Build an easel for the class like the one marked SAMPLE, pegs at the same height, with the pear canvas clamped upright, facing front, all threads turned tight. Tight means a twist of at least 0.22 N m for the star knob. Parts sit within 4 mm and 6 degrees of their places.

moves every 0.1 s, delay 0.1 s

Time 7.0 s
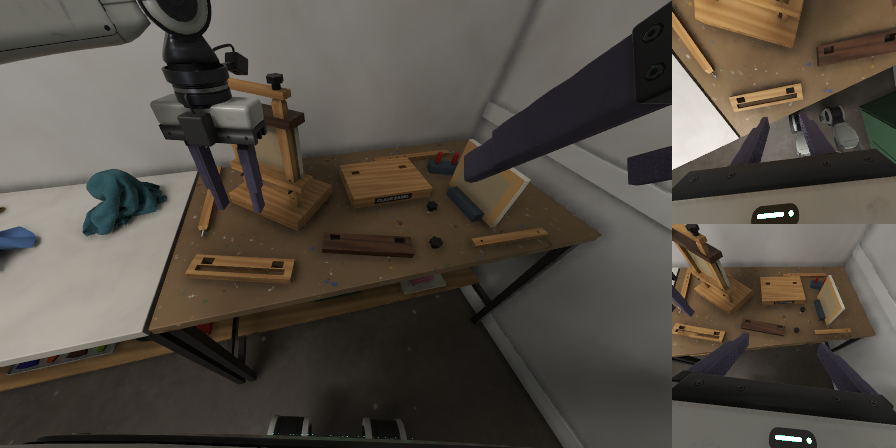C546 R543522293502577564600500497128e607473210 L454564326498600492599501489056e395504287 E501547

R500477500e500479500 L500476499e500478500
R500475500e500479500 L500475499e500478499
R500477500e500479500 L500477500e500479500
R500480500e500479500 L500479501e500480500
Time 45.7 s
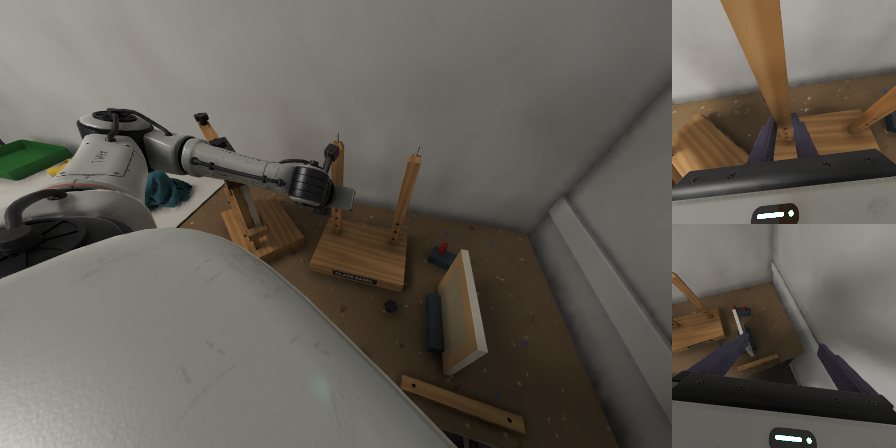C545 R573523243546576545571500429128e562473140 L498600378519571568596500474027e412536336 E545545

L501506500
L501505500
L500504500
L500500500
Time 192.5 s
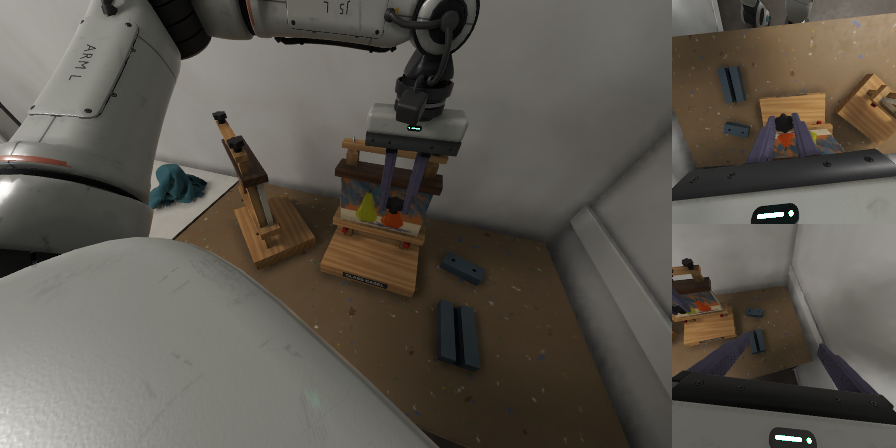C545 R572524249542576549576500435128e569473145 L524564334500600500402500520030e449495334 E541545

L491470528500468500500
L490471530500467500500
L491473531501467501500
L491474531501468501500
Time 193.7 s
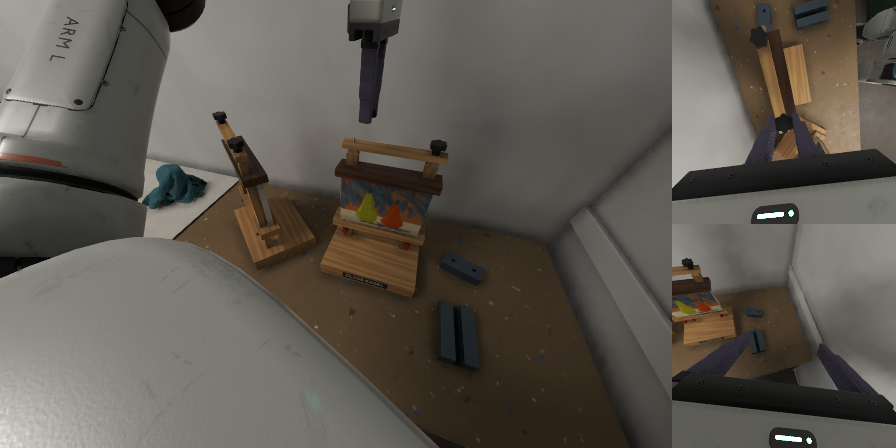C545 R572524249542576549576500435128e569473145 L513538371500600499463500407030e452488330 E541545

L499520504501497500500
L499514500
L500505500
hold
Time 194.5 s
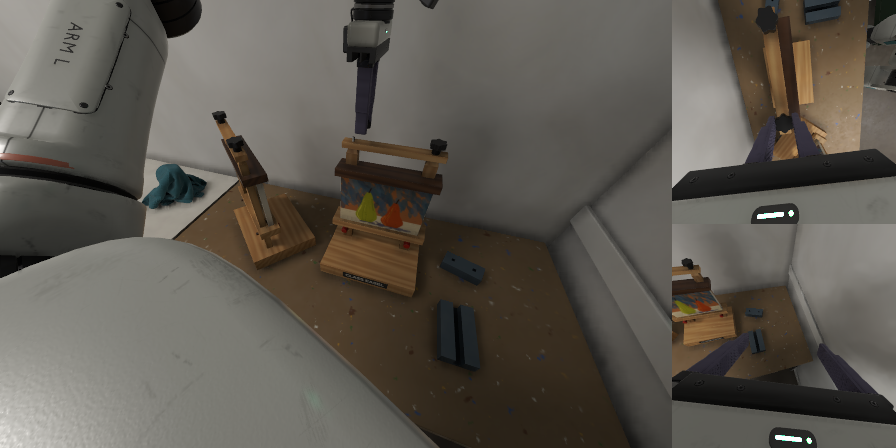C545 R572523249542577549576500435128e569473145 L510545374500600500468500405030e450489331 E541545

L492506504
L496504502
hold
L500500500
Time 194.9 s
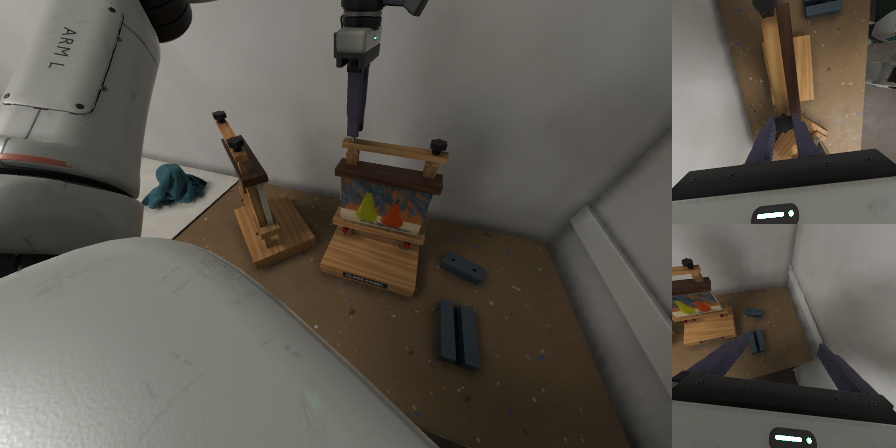C545 R572523249542577549576500435128e569473145 L507547375500600500468500405030e447490332 E541545

hold
hold
L500502500
L500504501
L500505501e497507504
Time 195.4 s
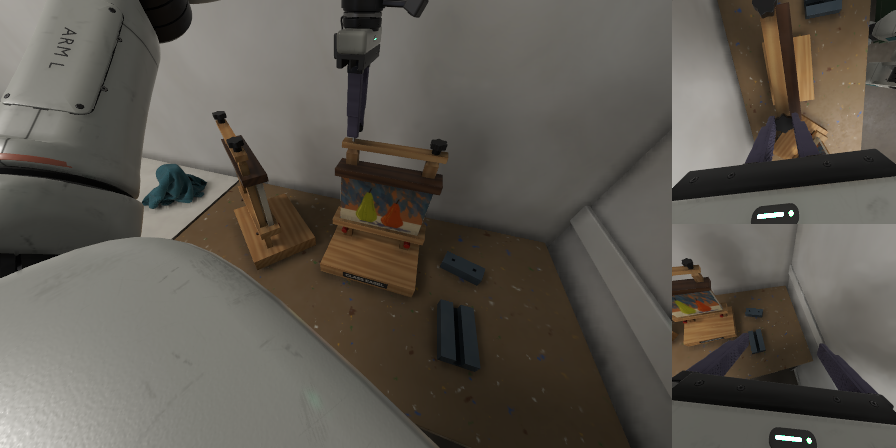C545 R572523249542576549576500435128e569473145 L507547375500600500468500405030e447490332 E541545

L500505500e497508505
L500505500
L500504500
L500504500
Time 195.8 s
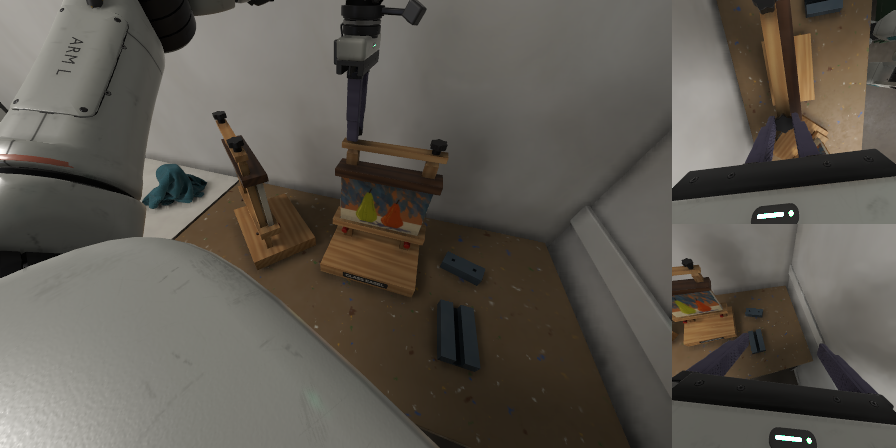C545 R572523249542576549576500435128e569473145 L507549375500600500468500405030e446493333 E541545

L500506500
L500500501
hold
hold
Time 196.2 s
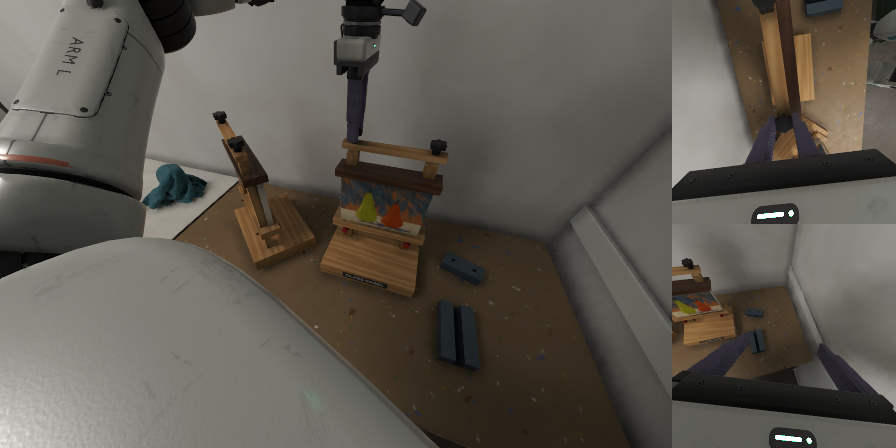C545 R572524249542576549576500435128e569473145 L507549375500600500468500405030e446493333 E541545

hold
hold
hold
L500500500500523500505
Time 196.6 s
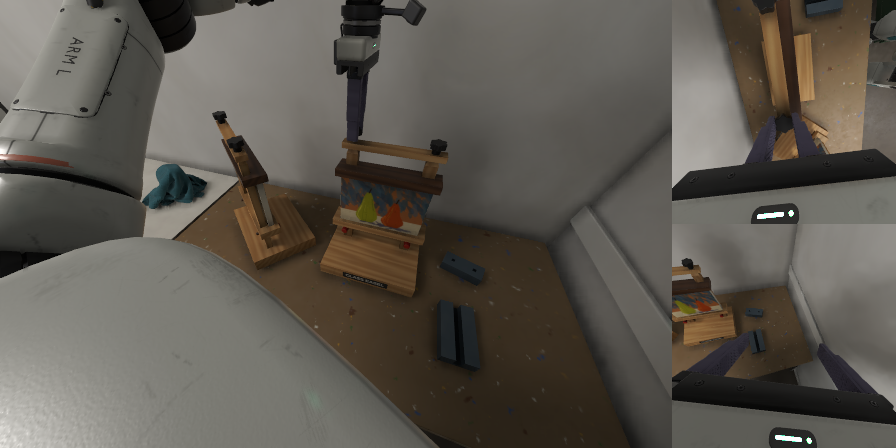C545 R572523249542576549576500435128e569473145 L507549375500600500468500405030e446493333 E541545

L500500500500546500500
L500500500500555500500
L500500500500555499500
L501500500500555500500
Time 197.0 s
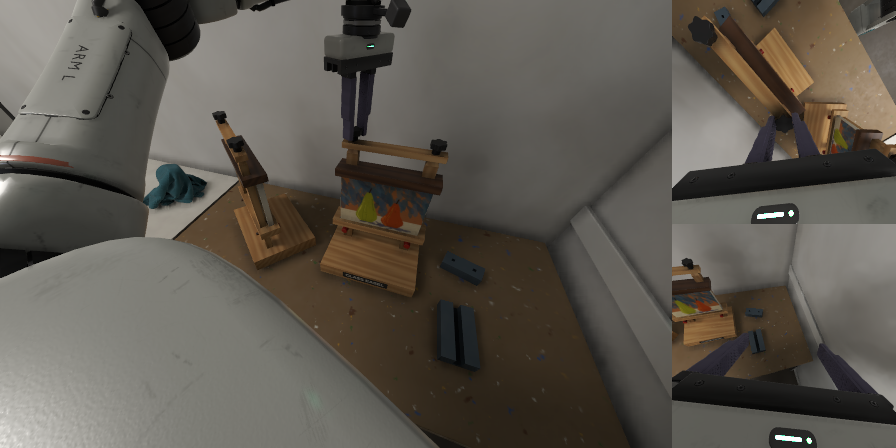C545 R572523249542576549576500435128e569473145 L507549375500600500417500444030e446495334 E541545

L501500500500556500500e500503502
L501501500500556499500
L500501500500556499500
L500500500500556499500
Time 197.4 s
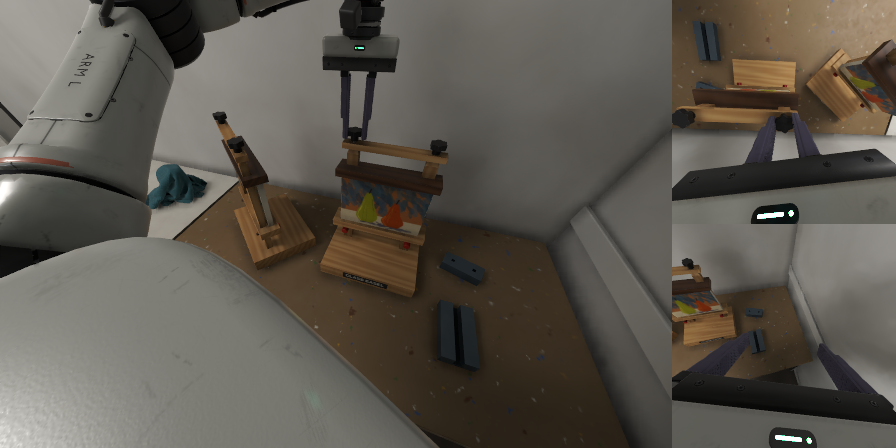C545 R572524249542576549576500435128e569473145 L507550375500600500403500524030e445497336 E541545

L501500501500555499500
L501500500500555500500e500503501
L501501500500556499500
L501501500500556499500
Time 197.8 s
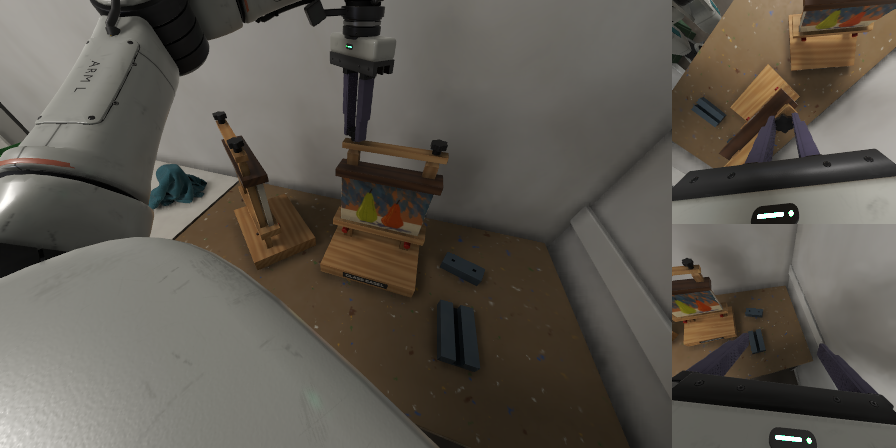C545 R572524249542576549576500435128e569473145 L507550375500600500453500588030e445499337 E541545

L501501500500556500500
L500501500500556500500
L500501500500555500500e498502500
L500501500500555500500
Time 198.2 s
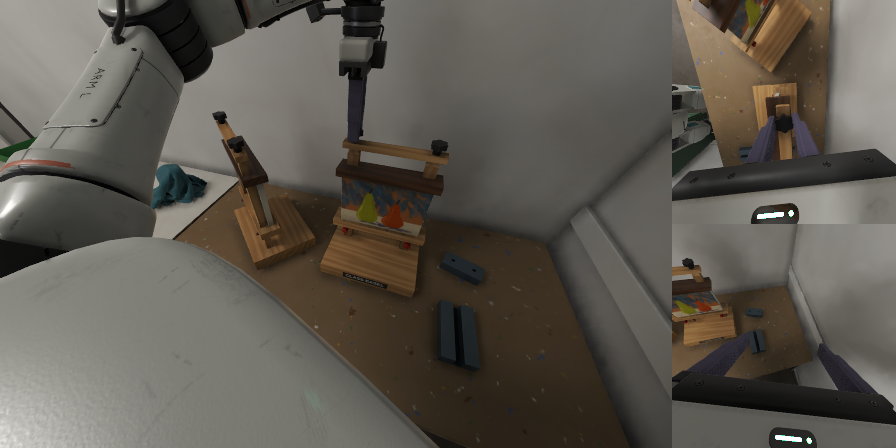C545 R572524249542576549576500435128e569473145 L507550375500600500534500594030e445502338 E541545

L501501500500556500500
L501501501500556500500
L500501501500556500500
L500501501500555500500
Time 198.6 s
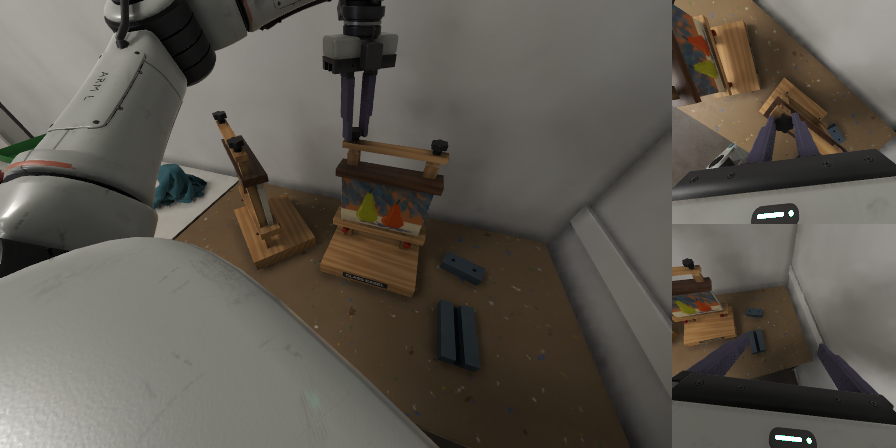C545 R572523249542576549576500435128e569473145 L507549375500600500593500537030e446503338 E541545

L500500500500555500500e499501500
L500500500500556500500
L500500500500552499500
L500500500500532499500
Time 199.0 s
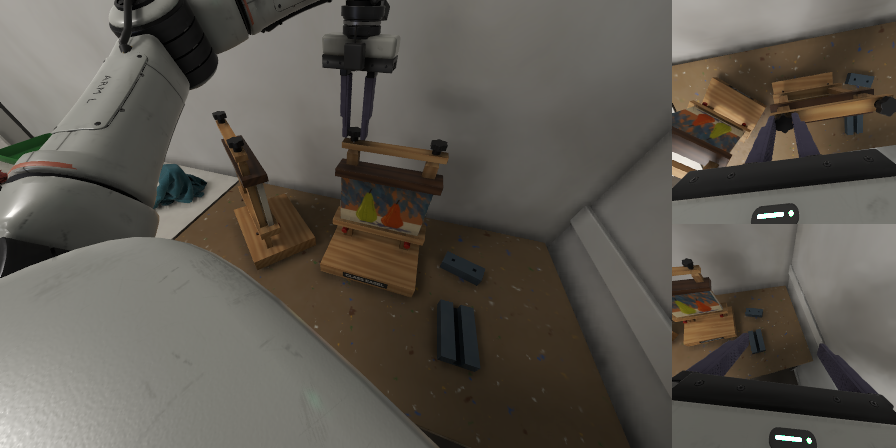C545 R572523249542576549576500435128e569473145 L507549375500600500590500457030e446504339 E541545

L501500500500512499500
hold
hold
hold
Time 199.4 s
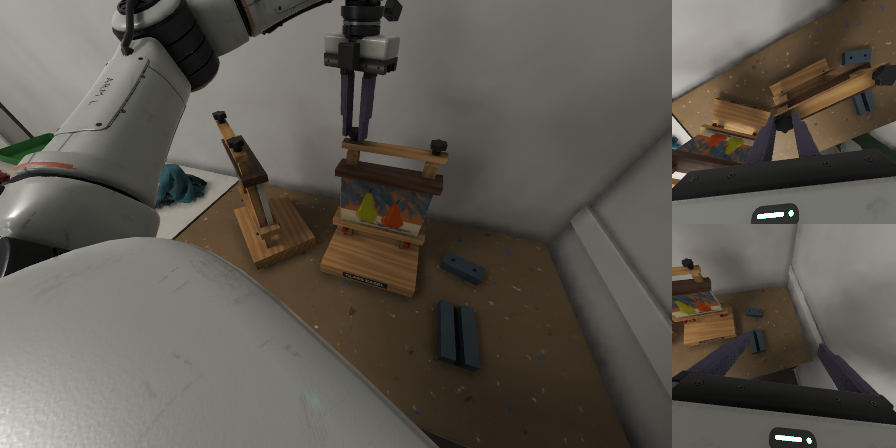C545 R572523249542576549576500435128e569473145 L507550375500600500580500440030e446505339 E541545

hold
L501500500500500500513
hold
hold
hold
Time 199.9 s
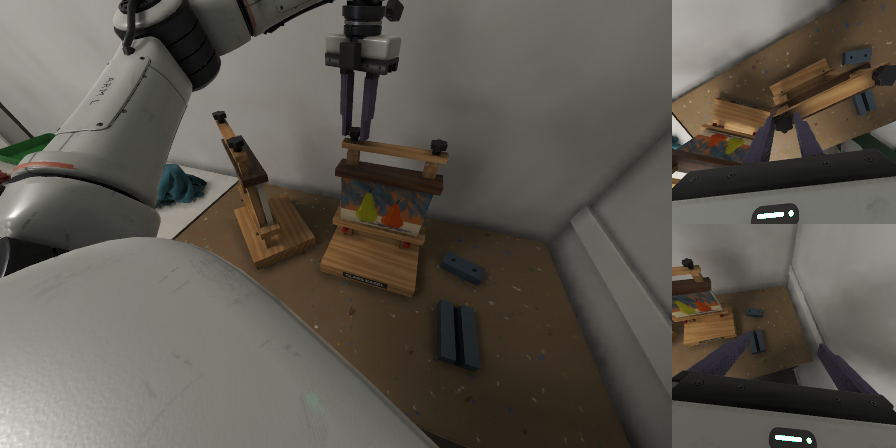C545 R572523249542576549576500435128e569473145 L507549375499600500580500440043e446505339 E541545

hold
hold
L500501500500487500500
L500500500500464500500
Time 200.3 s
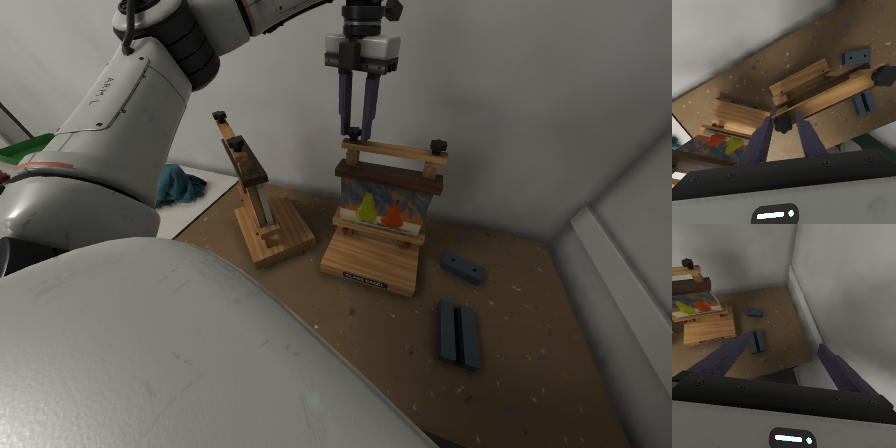C545 R572523249542576549576500435128e569473145 L507550375500600500582500442043e446505339 E541545

L499500500500448500500e498495498
L500500500500443500500
L500500500500442500500
L500500500500442500500
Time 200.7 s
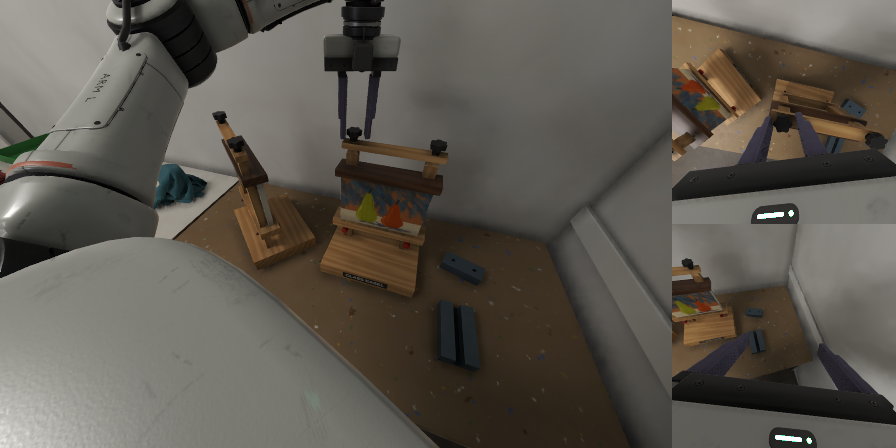C545 R572523249542576549576500435128e569473145 L507550375500600500599500515043e446503338 E541545

L500500500500442500500
L500500500501442500500e498494497
L500500500501442500500
L500499500500442499500
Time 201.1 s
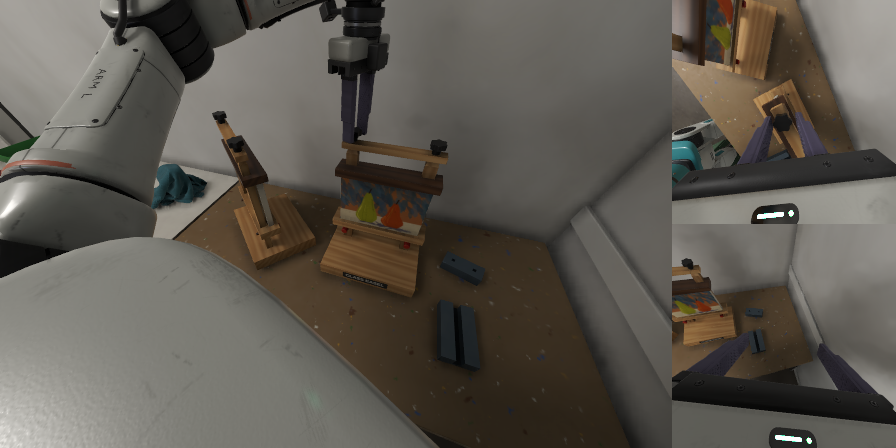C545 R572523249542576549576500435128e569473145 L507550375499600501552500585043e445502338 E541545

L500500500500442499500
L500500501500442500500
L500500500500443500500e500493497
L500500500500443500500
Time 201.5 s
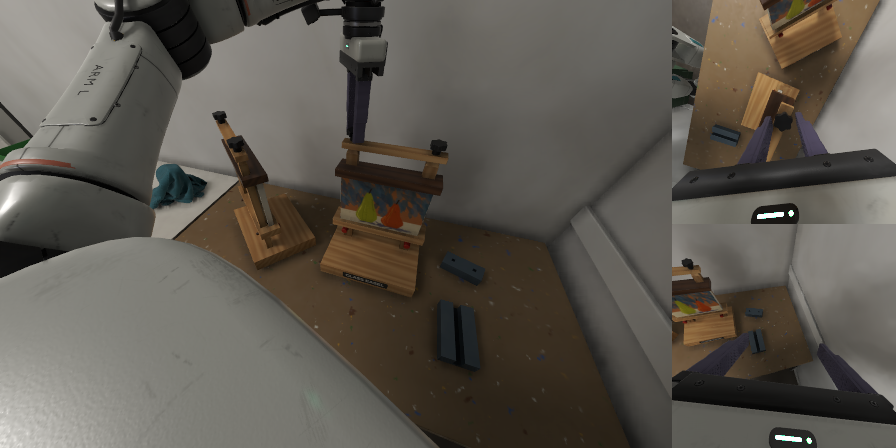C545 R572523249542576549576500435128e569473145 L507550376500600500468500595043e445501337 E541545

L500500500500442500500
L500500500500442499500
L500500500500442500500
L500500500500442500500e501493496
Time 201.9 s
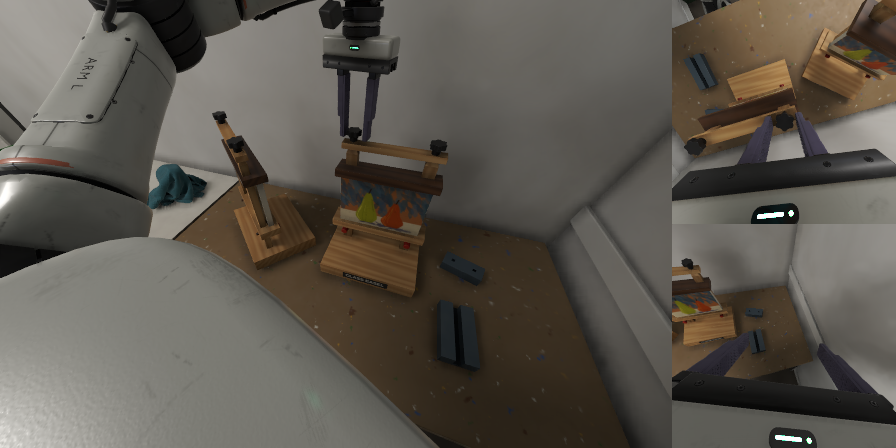C545 R572524249542576549576500435128e569473145 L507550376500600500407500537043e445498336 E541545

L501500500500442500500
L500499500500442500500
L499500500500442500500
L500500500500443500500
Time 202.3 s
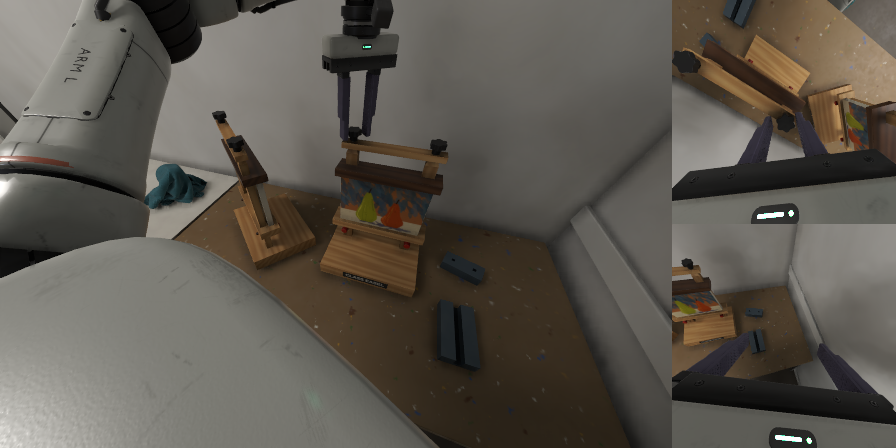C545 R572523249542577549576500435128e569473145 L507549376500600500412500452043e446496335 E541545

L500500499500443500500
L500500500500442500500e501491496
L500500500500455500483
L500500500500478500500
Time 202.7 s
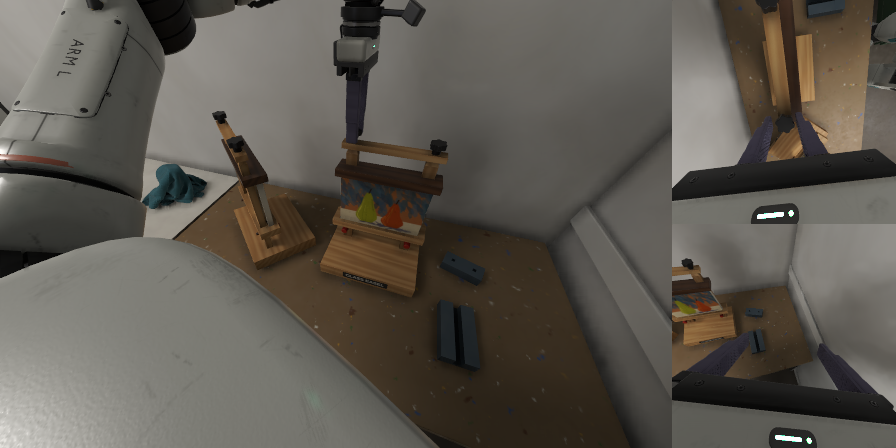C545 R572524249542576549576500435128e569474145 L507550376500600500478500403043e446493334 E541545

hold
hold
hold
hold
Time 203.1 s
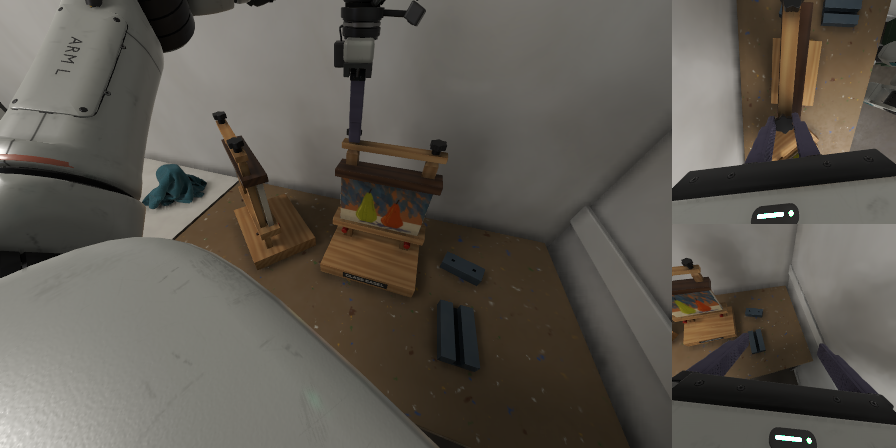C545 R572524249542576549576500435128e569473145 L507550375500600500488500401030e446493333 E541545

hold
L500500500500500500495
L500500500500513500500
L500500500500537500500
L500500500500553500500
L500500500500558500500
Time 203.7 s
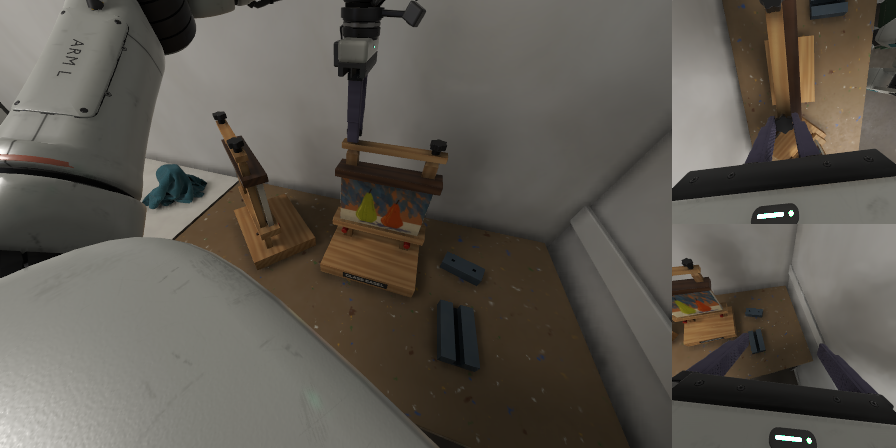C545 R572524249542576549576500435128e569473145 L507550375500600500464500407030e445494334 E541545

L500500500500559500500
L500500500500559500500e500503501
L500500500500559500500
L500500500501559500500
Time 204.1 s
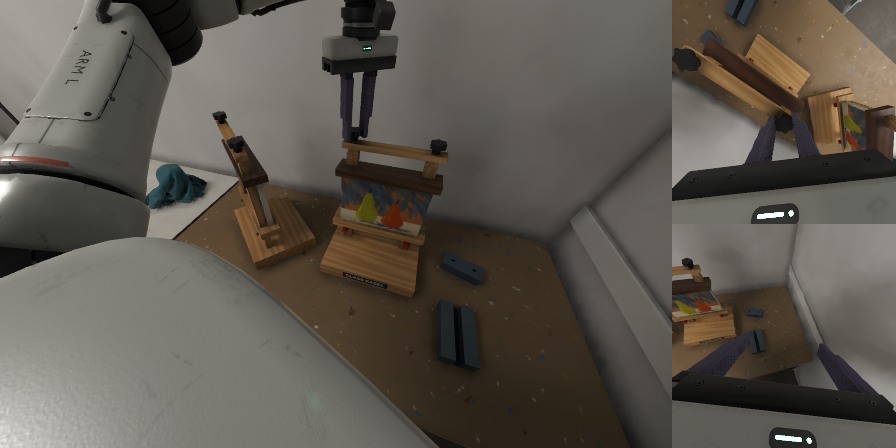C545 R572524249542576549576500435128e569473145 L507550375500600500405500469030e445496335 E541545

L500500501500559500500
L501500501500558500500
L501500500500558500500
L501500500501559500500e498503501
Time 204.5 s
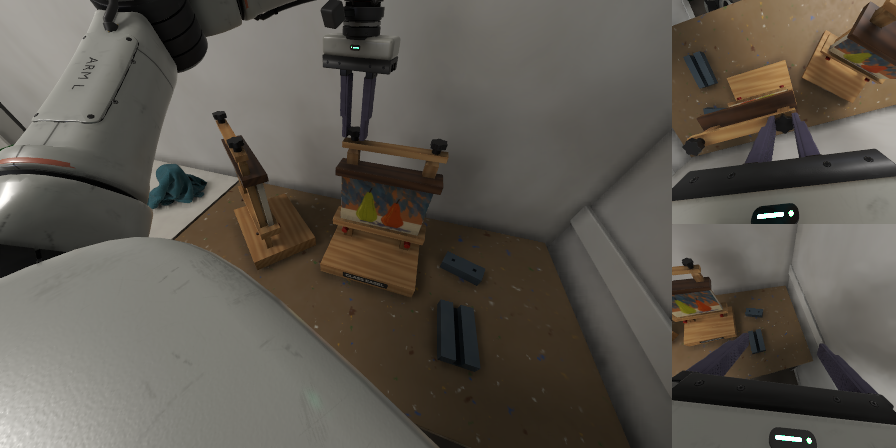C545 R572523249542576549576500435128e569473145 L507550375500600500415500553030e446499336 E541545

L500500500500559499500
L500500500500559500500
L501500500500559500500
L501500500500559500500e500502501
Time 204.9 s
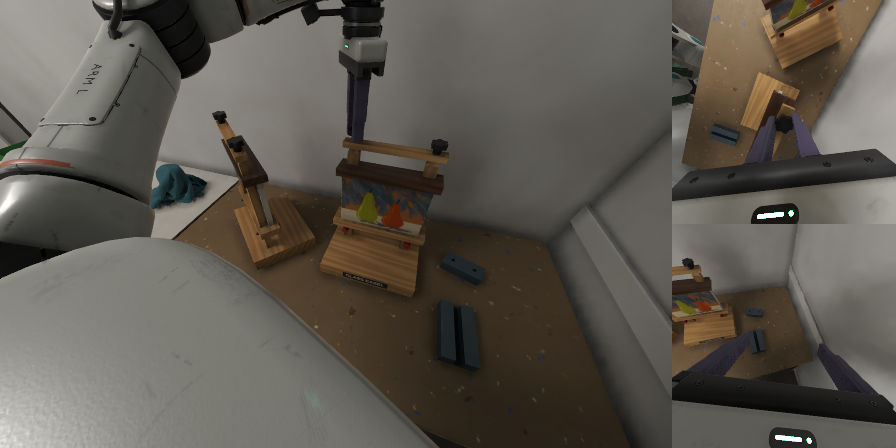C545 R572523249542576549576500435128e569473145 L507550375500600500488500599030e445501337 E541545

L500500500500559500500
L500500500500559500500
L500500500500559500500
L500500500500559500500
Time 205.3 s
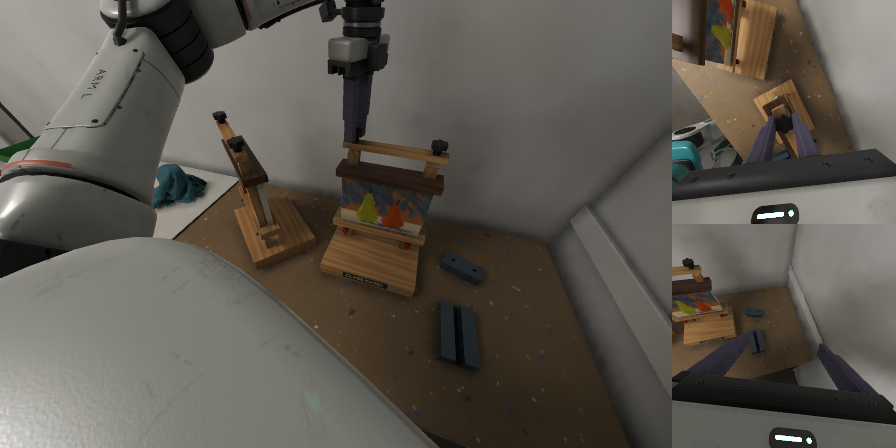C545 R572524249542576549576500435128e569473145 L507550375500600500569500572030e445502338 E541545

L500500500500558500500e500502501
L501500500500558500500
L501500500500559500500
L500500500500559500500
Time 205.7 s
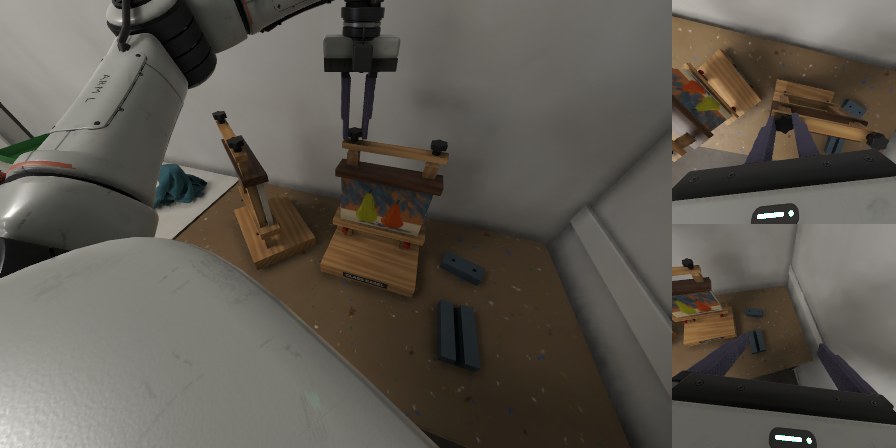C545 R572524249542576549576500435128e569473145 L507550375500600500600500492030e445504339 E541545

L500500500500546500500
L500500500500522500500
hold
hold
